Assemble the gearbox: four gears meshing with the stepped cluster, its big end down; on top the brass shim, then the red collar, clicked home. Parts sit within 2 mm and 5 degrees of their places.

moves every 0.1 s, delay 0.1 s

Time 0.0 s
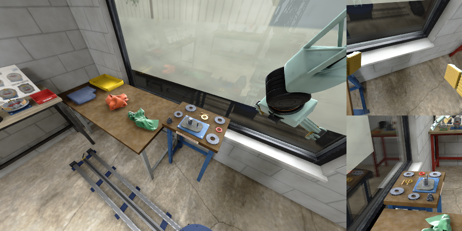C544 R632600343565571528548491413176e562444253

hold
R499502501501502501500
R496506502502504503500
R491513502504509506500
R486520502506515510500
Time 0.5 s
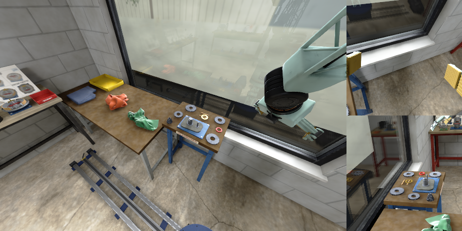C544 R631602344564572526544494410176e563444255

R480526503507520513500
R475528503509524515493
R469529502509526516500
R466528502509526516483
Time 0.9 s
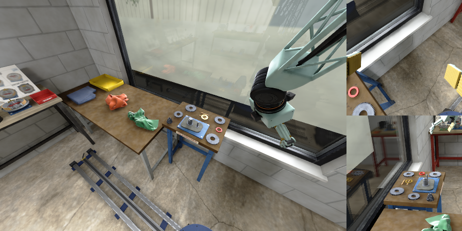C544 R622613345556581517512512401174e563447264

R464527503509527517500
R462525504509527517491
R460523505508527516500
R458522506508527516491
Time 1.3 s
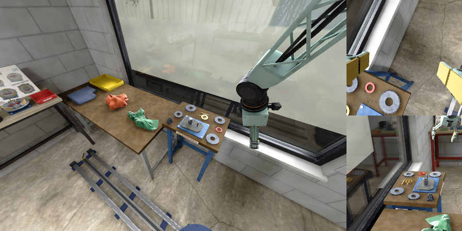C544 R606624346543590508467524409150e561450273

R457520508508528516500
R457519509507528516491
R456517511506528516500
R456515512506528515491
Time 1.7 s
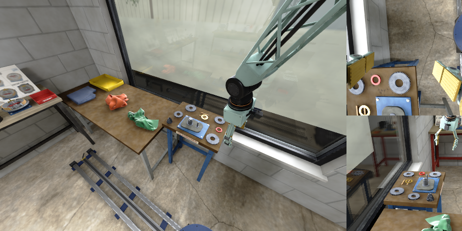C544 R584634350525597503423522440133e558454282

R456514514506529515500
R455513515505529515492
R456511518505529515500
R457509519505529515492
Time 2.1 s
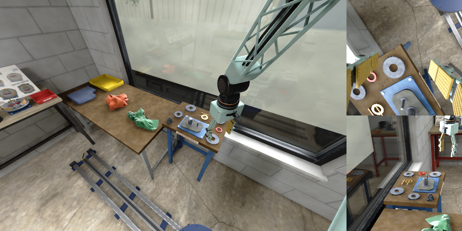C544 R565639357509600504402509482116e555457288

R457507519504529515500
R458506521503530514492
R459503523503530514500
R460501524503530514491
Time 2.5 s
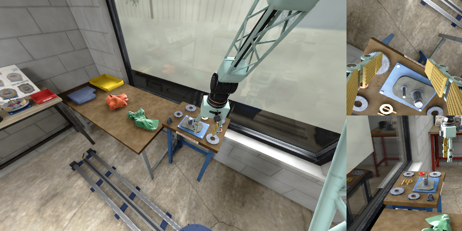C544 R549642365496600507403495522100e553459292

R462499525502530514500
R464499526501529515492
R465499526501529514500
R466499527501530514491
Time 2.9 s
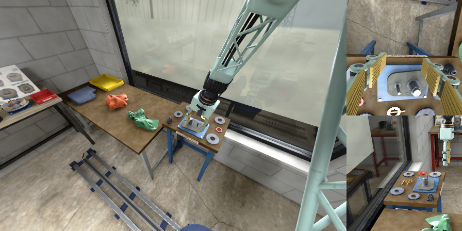C544 R532642375483598513425479563083e550462297

R467499528500530514500
R470499528500530514491
R472501528500530513500
R474505528499530513500
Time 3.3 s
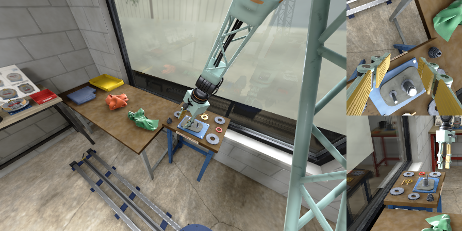C544 R518643387474594521466471589066e546465302

R475507529498530514500
R476508529498530514500
R478508529498529513500
R479508528498529513500
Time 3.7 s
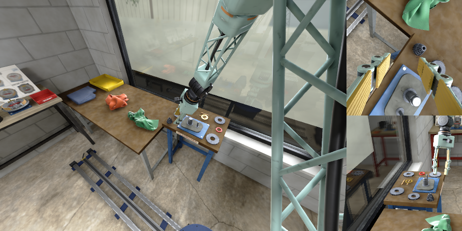C544 R507647399469591529515474595066e542471309

R481508528497530513500
R482507529497530513500
R483509529496529513500
R484511528496528512500
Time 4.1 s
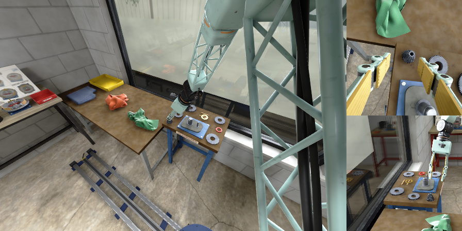C544 R498652412468587538563490577066e535479318

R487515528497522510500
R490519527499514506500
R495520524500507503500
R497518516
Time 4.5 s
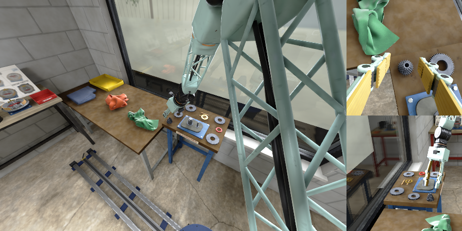C544 R493661423469586541580500560066e531488327

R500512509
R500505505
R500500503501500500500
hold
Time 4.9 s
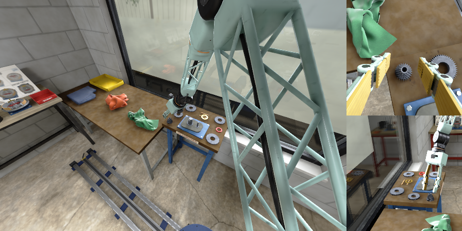C544 R493664425469585542581500559066e530491330

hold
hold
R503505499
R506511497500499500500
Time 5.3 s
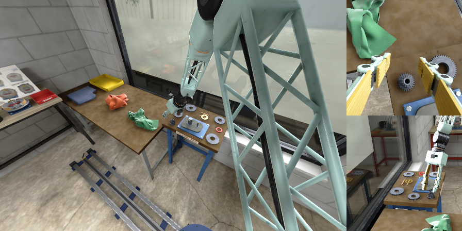C544 R493664425469585542580500559066e530491330

R511515494500498500500
R514516492500497500500
R515518492500497500500
R513519494500498500500
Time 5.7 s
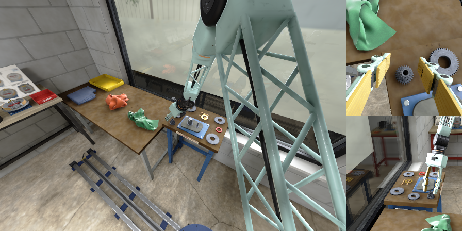C544 R499672422468585541578500562066e534495334

R506520497
R502519498
R500514500
R500506500
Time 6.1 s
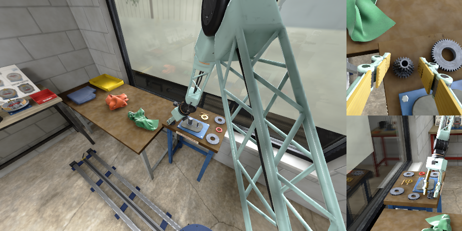C544 R500679421467585540578500563066e535499338

R500503500
hold
hold
R500499500500500500481
hold
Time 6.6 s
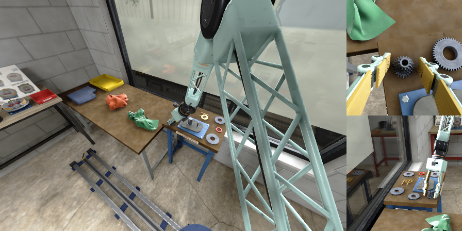C544 R500681421467585540578500563066e535501339

hold
hold
hold
hold
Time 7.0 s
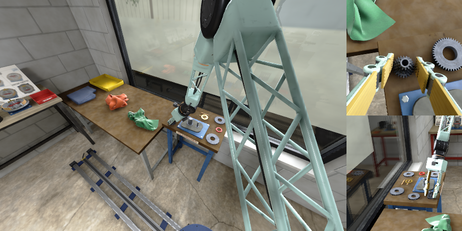C544 R500680421467585540578500563051e535500339

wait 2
R500493500
R503484502
R512471507500502500500
R522463512500504500500
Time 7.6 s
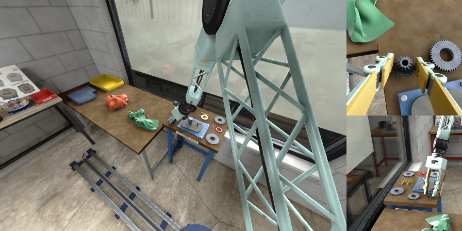C544 R502674423468585541579499562051e537496336

R533463509499506500500
R541467505500508500500
R547474498501509500500
R550479492500509500500
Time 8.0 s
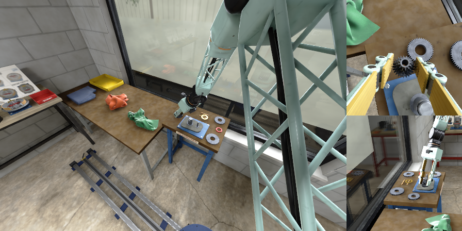C544 R517661425472585544584500555051e543488329

R550485487500508500500
R549491483499508499500
R546496479500507499500
R542501477499506499500
